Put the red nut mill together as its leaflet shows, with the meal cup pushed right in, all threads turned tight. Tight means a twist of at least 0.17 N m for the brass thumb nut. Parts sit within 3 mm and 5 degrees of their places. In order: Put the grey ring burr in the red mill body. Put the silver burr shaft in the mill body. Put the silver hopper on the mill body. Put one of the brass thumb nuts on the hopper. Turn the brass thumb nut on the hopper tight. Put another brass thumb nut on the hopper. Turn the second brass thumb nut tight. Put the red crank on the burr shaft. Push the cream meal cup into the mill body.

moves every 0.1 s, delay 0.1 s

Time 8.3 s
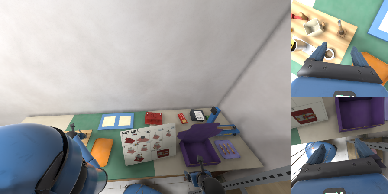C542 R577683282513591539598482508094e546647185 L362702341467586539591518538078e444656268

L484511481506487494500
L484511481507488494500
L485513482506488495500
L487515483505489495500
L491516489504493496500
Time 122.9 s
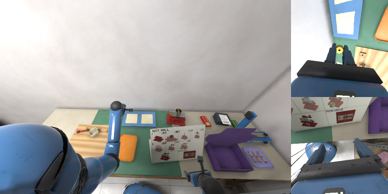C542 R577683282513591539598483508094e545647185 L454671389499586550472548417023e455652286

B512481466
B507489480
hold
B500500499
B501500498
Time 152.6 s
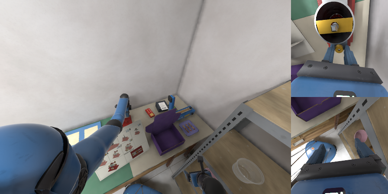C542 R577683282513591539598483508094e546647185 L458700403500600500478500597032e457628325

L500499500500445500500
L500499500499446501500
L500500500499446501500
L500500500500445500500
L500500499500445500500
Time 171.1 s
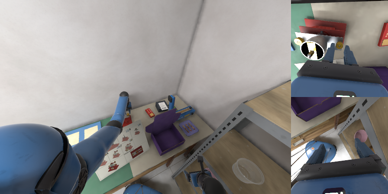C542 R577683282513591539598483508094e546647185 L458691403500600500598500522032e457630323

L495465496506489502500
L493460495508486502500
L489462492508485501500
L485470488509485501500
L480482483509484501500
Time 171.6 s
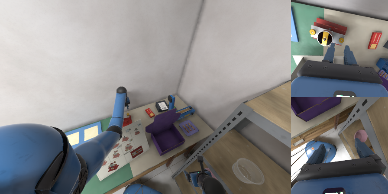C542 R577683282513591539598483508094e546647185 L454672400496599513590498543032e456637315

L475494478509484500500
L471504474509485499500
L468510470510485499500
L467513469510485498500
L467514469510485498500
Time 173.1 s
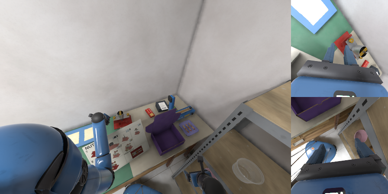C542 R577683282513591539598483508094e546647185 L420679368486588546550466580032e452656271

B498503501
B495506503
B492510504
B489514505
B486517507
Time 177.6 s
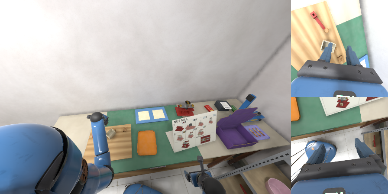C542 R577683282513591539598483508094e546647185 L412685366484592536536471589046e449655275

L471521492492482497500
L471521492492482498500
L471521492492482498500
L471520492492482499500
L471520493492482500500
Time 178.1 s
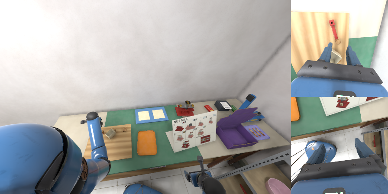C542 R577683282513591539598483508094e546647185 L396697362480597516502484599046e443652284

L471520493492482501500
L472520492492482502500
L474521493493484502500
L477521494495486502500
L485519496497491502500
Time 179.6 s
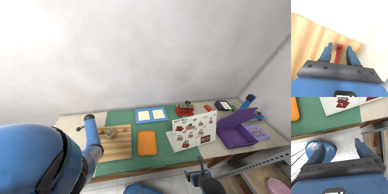C542 R577683282513591539598482508094e546647185 L378720358476597490464500593046e432645297

L500510501
hold
L501500499
L501500499500499501460
L500500500500499501460
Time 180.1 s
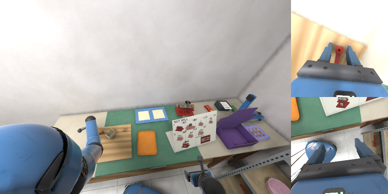C542 R577683282513591539598482508094e546647185 L378723358476597490463500593046e432644298

L500500500500500500460
L500499500500500500460
L500500500500500500471
L500500500
L500499500
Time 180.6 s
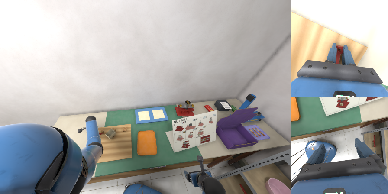C542 R577683282513591539598482508094e546647185 L378723358476597490463500593022e432644298

L500492500
L500485500
L500483500
L500483500
L500489499
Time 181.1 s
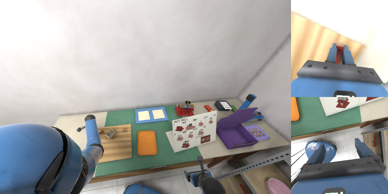C542 R577683282513591539598482508094e546647185 L378718358475596490463500593022e433645296

hold
L500500500
hold
hold
hold
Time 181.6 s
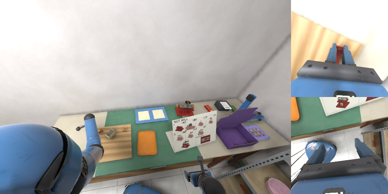C542 R577683282513591539598482508094e546647185 L378716358475596490463500593022e433645296

L505492501503500499500
L511485502507500499500
L517476502510500499500
L522469502513499499500
L526464504515499499500
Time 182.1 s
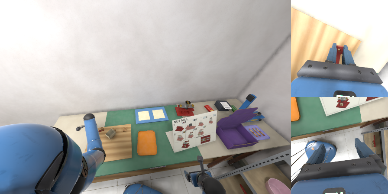C542 R577683282513591539598482508094e546647185 L384708359477597502463489592022e439650287

L527463504516499499500
L527462504516499498500
L527462505516499498500
L526463505515499498500
L523466504514500498500
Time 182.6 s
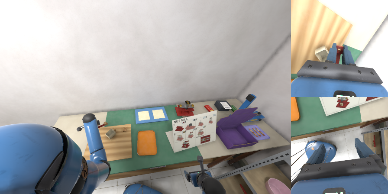C542 R577683282513591539598482508094e546647185 L398687361478593530461463584022e447655274

L519473504511500498500
L513481503508500499500
L506490501
hold
hold
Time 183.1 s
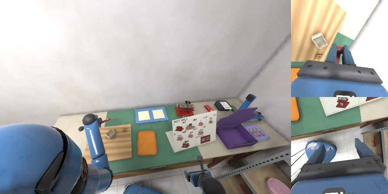C542 R577683282513591539598483508094e546647185 L405677362479588544460452578022e450656270

hold
hold
B503497496
B508492490
B514486483
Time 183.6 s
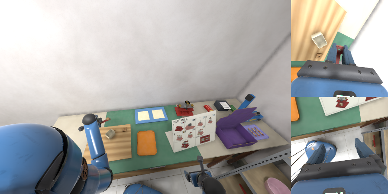C542 R578683282513591539598482508094e547647186 L406677362480588544460452578022e450656270

L504499502 B519481477
B524476471
B528471465
B531467460
B534464456
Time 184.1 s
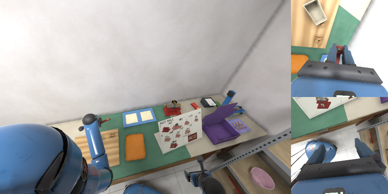C542 R577683282513591539598482508094e546647185 L406677362480588543460452578022e450656270

B536461452
B538459450
B539458449
B540458449
B539458449
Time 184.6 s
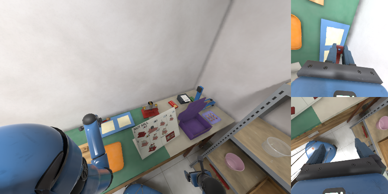C542 R577683282513591539598483508094e546647185 L406677362480588543460452578022e450656270

B538460450
B536462453
L499499498501500499500 B534465457
B530468462
B526473466
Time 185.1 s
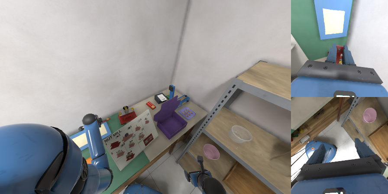C542 R577683282513591539598483508094e545647185 L405677362480588544460452578022e449656270

B522478472
B517483478
B512488485
B506494492
hold
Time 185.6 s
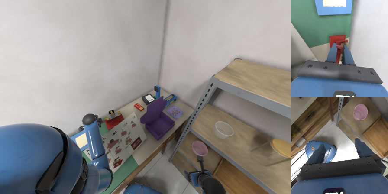C542 R577683282513591539598483508094e545647185 L405677362480588544460452578022e449656270

hold
hold
hold
hold
hold
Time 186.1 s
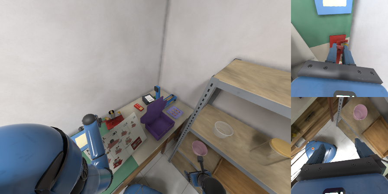C542 R577683282513591539598482508094e546647185 L406677362480588544460452578022e450656270

L504499507497499500500
L505498515493498499500
L507498525489497499500
L510497532487496499500
L513496535485496499500
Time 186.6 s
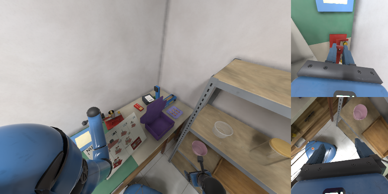C542 R577683282513591539598482508094e546647186 L409676373479593529456464582022e446652286

L514495536484496499500
L514494536485496500500
L514494535485496500500
L513495534485496500500
L511495532487496500500
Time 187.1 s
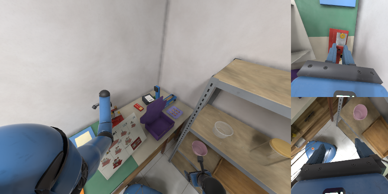C542 R577683282513591539598483508094e546647185 L416674392478598498449490585022e444634317

L509498524490497500500
L506502516493498500500
L504502508497499500500
hold
hold
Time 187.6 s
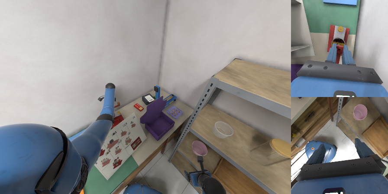C542 R577683282513591539598483508094e546647185 L419674400478596486446500584022e445621329

hold
hold
hold
L499507499
L499513497500499499500
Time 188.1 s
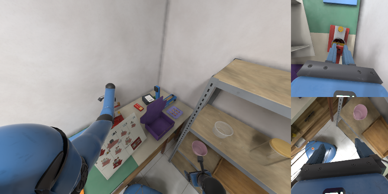C542 R577683282513591539598482508094e546647185 L419675400478597486446500584022e444621329

L499515497
L499512498
L500511499
L500511500
L501510500
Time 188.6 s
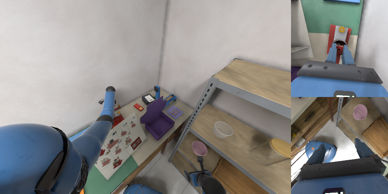C542 R577683282513591539598482508094e546647185 L418683399479597486445500584022e444622329

L501509500
L500506500
hold
hold
hold
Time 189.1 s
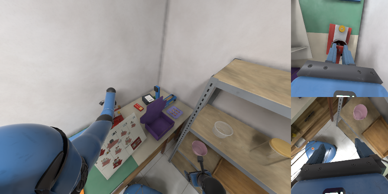C542 R577683282513591539598483508094e546647186 L418685400479597486445500584022e444621329

L500503499499500500516
hold
hold
hold
hold
hold
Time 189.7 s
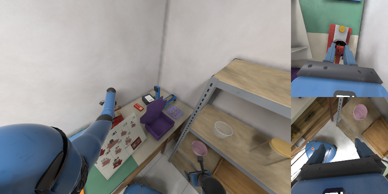C542 R577683282513591539598483508094e546647185 L418685399478597486445500584038e444621329

L500498500
L500492500
L500484500
L499480499
L497480496501499500500
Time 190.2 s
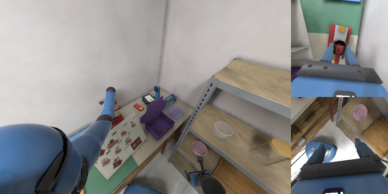C542 R577683282513591539598482508094e546647185 L418682399479597486445500584038e444621329

L490488486504496501500
L482496476508494502500
L475501466511491503500
L471503459513489503500
L470504457513489503500
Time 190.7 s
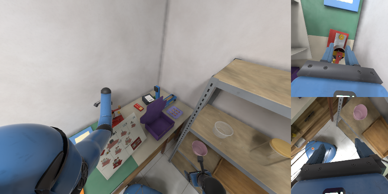C542 R577683282513591539598483508094e546647185 L410677387476597497436487576038e442639310

L470503458513489502500
L469503458514489502500
L469503458514489502500
L470503458514489501500
L470503459514490500500
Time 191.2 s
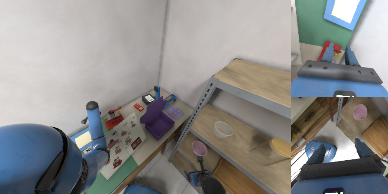C542 R577683282513591539598483508094e546647185 L393678364472594517423467555038e442652284

L471503460513490500500
L473502462512490500500
L479502470510493500500
L485501479508495500500
L492501489
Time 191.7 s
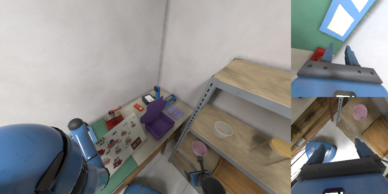C542 R577683282513591539598482508094e546647186 L379680345468589534416457533038e447656268

hold
hold
hold
hold
B498501500
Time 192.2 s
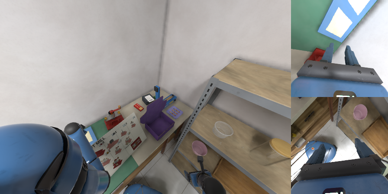C542 R577683282513591539598482508094e546647185 L378680343468588535415457531038e447656267

B494503498
B489506497
B483509495
B477512494
B472515492
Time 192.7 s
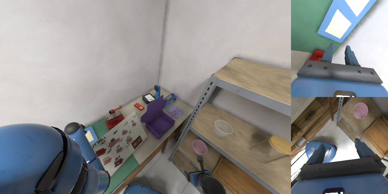C542 R577683282513591539598483508094e545647184 L378680343467588535416456531038e446656266

L498499498 B467517491
B463519490
B460521489
B457523488
B454524487
